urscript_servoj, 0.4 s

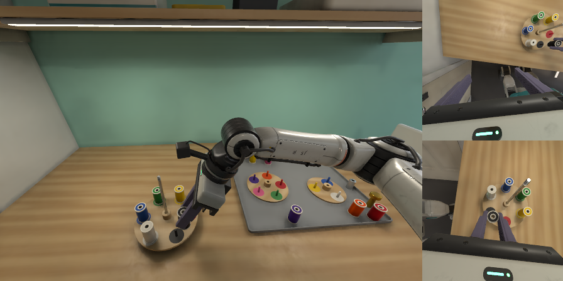R joints 82 45 -75 121 -93 73 7, 418 -51 107, 16 44 -88, 93 -36 0, 29. L joints 145 53 -112 104 -53 105 -130, 370 269 297, 0 0 -100, 0 -100 0, 128. Torso joints 282. Base. Head -20 30. Camera 155 -31 476, 82 -29 -50, -34 -94 0
servoj([1.4227, 0.7776, -1.3015, 2.1105, -1.6279, 1.2769, 0.1138]) # right
rq_move(198) # right
servoj([2.5343, 0.9238, -1.9629, 1.8179, -0.9336, 1.8281, -2.2764]) # left
rq_move(0) # left
set_torso([0.282])
set_base([0.000, 0.000, 0.0000])
set_head([-0.3460, 0.5231])

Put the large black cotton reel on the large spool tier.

servoj([1.4233, 0.6935, -1.3262, 2.0812, -1.6816, 1.2788, 0.1668]) # right
rq_move(209) # right
set_base([0.000, 0.000, 0.0003])
set_head([-0.3441, 0.5245])
